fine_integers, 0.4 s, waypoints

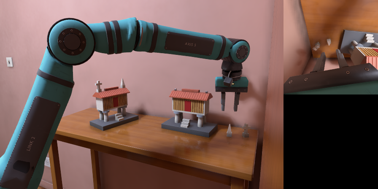R 851 216 119, 5 15 -99, -93 36 0, 34. Camera 448 -567 349, 7 98 -20, 100 -8 -4
85114,21608,11863,-17048,24776,1445,3448

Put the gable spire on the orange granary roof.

85556,21283,1915,-15877,25374,1403,3448
